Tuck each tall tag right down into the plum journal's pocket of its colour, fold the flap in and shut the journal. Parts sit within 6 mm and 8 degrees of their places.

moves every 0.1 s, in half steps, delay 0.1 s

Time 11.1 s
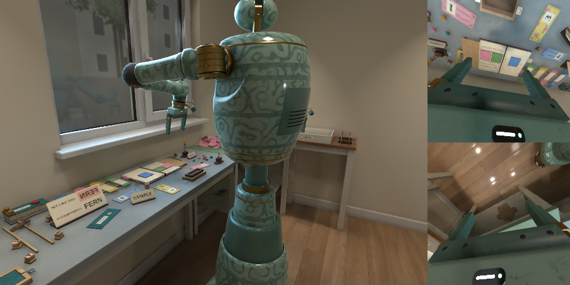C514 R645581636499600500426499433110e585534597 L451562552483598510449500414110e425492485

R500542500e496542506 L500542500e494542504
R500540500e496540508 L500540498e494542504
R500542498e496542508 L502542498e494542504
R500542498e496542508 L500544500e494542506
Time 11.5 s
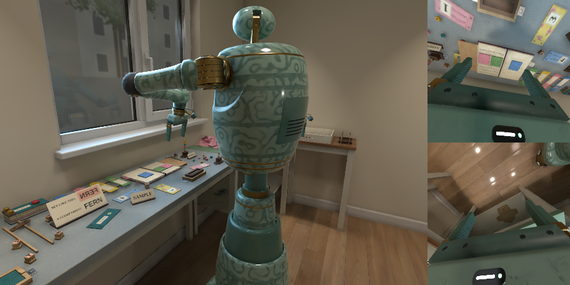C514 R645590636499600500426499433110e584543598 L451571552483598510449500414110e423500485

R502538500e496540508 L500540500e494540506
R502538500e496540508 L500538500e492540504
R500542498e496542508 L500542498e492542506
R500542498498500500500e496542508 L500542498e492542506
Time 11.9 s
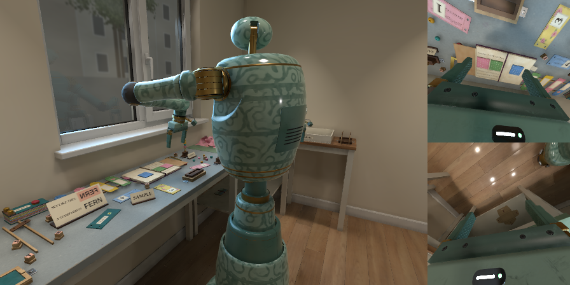C514 R645599636499600500426500433110e584551600 L451580552483598510449500414110e422509486

R500540500e496542508 L500540500e492540506
R500540500e494542510 L500540500e492540506
R500542500e494542510 L500542498e492542506
R500542500e494542510 L500542500e492542508
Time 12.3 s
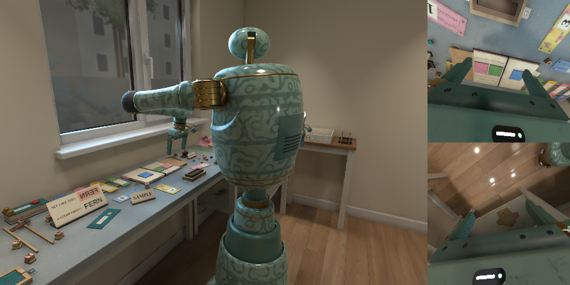C514 R645608636499600499426499433110e583560602 L451589552483598510449500414110e420518488

R500542500e494542510 L500542500e492542508
R500540500e492540512 L502540500e490540508
R500536498e492540514 L500536498e490536508
R500528498e492536516 L500528498e488530508
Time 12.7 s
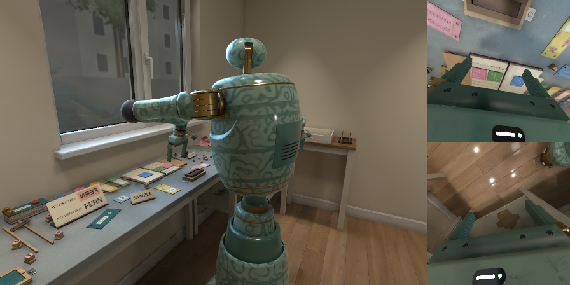C514 R645617636499600499426499433110e581569604 L451598552483598510449500414110e418527489

R500524498e494526514 L500522498e492524508
R500516500e496514510 L500514500e496514506
R502510500502500500500e498506506 L502508500
R502504498
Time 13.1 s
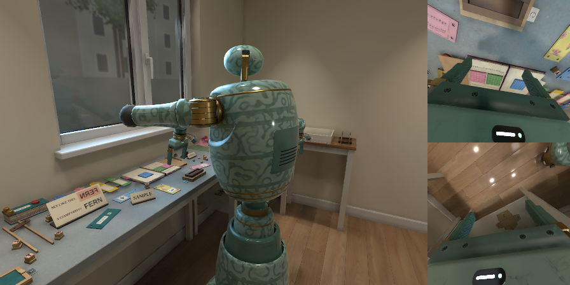C514 R645621636499600500426499433110e580575607 L451602552483598510449500414110e416531490

hold
hold
hold
E503499
E519496
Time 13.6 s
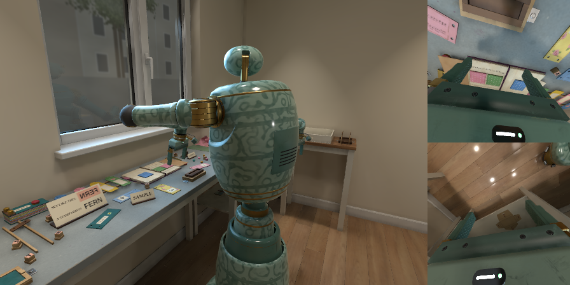C514 R645621636499600500426500433110e580575608 L451602552483598510449500414110e416532491

E546492
E579486
E610480
E635475
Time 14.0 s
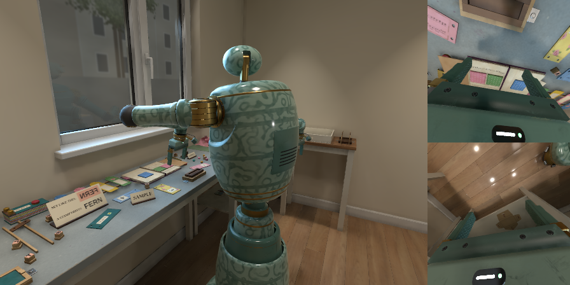C514 R645621636499600500426500433110e580575607 L451602552483598510449500414110e416532491

E650472
E656471
E649472
E632475
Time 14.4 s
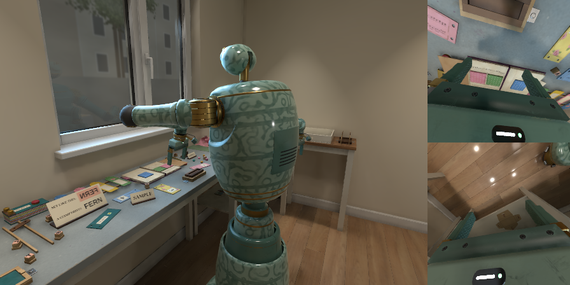C514 R645621636499600500426500433110e580575607 L451602552483598510449500414110e416532491

E608480
E574487
hold
hold
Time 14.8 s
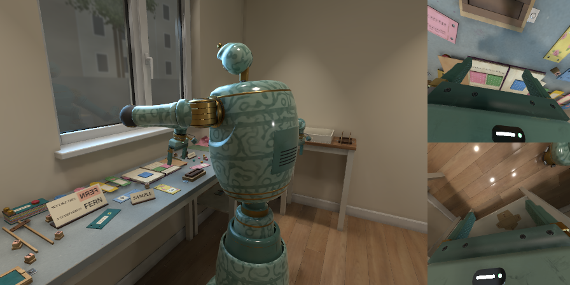C514 R645621636499600500426500433110e580575607 L451602552483598510449500414110e416532491

hold
hold
hold
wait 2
L469496517500500500490
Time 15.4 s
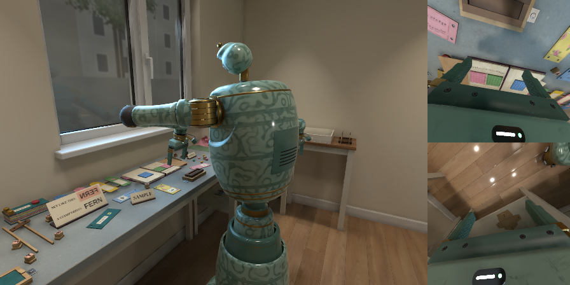C514 R645621636499600500426500433110e580575607 L451602552483598510449500414110e416532491

L436490535500500500479
L422488544
L424488544502500500490
L424488544
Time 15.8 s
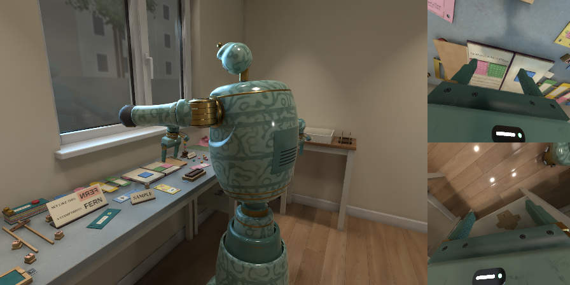C514 R645621636499600500426500433110e580575607 L439600559483598510449500414079e416532490

L424486544500500500489
L422486544
L430488542
L455492527502500502500
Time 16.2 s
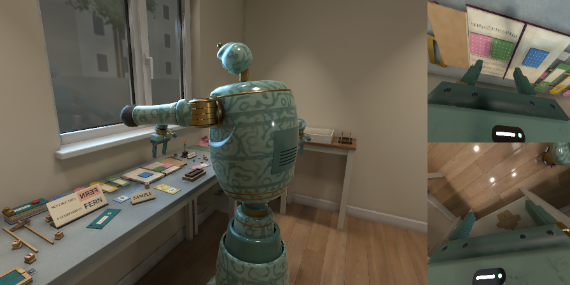C514 R645621636499600500426500433110e580575607 L423598568484598509449500414068e417532492

hold
hold
hold
L463520510507500513517
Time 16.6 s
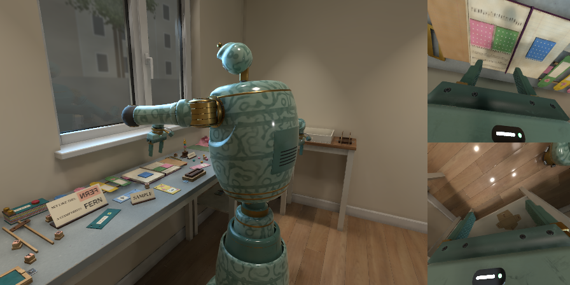C514 R645621636499600500426500433110e580575607 L419597571483598510449500414068e417532494

L427540522513500524535
L415548525516500527500
L418548527516500525500
L428550528511500520500
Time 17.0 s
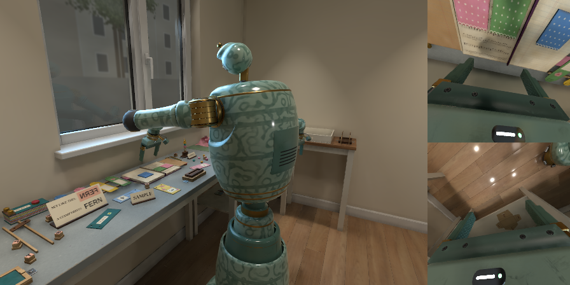C514 R645621636499600500426500433110e580575607 L405605575469593518449500414103e418537493

L439550528507500511500
L460548521503500505500
L478544511
L496536501
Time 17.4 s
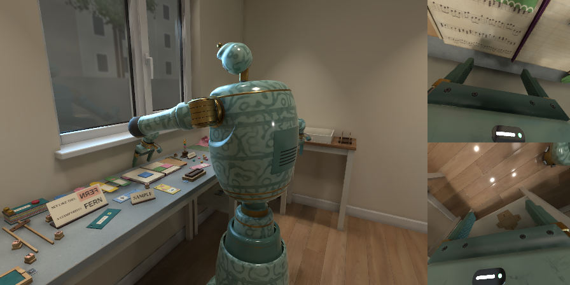C514 R645621636499600500426500433110e580575607 L394614580463590521450500414103e421544498

L507524496
L518512490e496498491
L524502487
L528498486
